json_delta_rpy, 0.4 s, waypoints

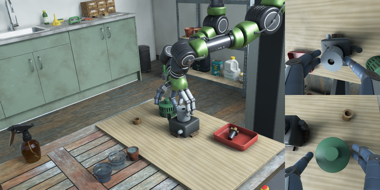R 541 -160 819, 51 7 -86, 13 -99 0, 99, tips 0 -59 145, 12 57 147, -12 57 146. L 607 -8 864, 3 23 -97, -14 -96 -23, 57, tips 0 38 145, 12 -37 147, -12 -37 147. Camera 1341 673 1381, -57 -72 -40, -75 65 -10

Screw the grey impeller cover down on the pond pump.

{"right": {"position": {"x": 0.1, "y": -0.1, "z": 0.0}, "thumb": {"thumb_x": 0.0, "thumb_y": -1.3, "thumb_z": 0.2}, "index": {"index_x": 0.0, "index_y": -0.4, "index_z": 0.1}, "middle": {"middle_x": 0.0, "middle_y": -0.4, "middle_z": 0.0}}, "left": {"position": {"x": 1.1, "y": -0.3, "z": -0.3}, "rotation": {"roll": -0.2, "pitch": -0.4, "yaw": 53.5}, "thumb": {"thumb_x": 0.0, "thumb_y": -0.1, "thumb_z": 0.0}, "index": {"index_x": 0.0, "index_y": -0.4, "index_z": 0.0}, "middle": {"middle_x": 0.0, "middle_y": 0.6, "middle_z": 0.0}}}
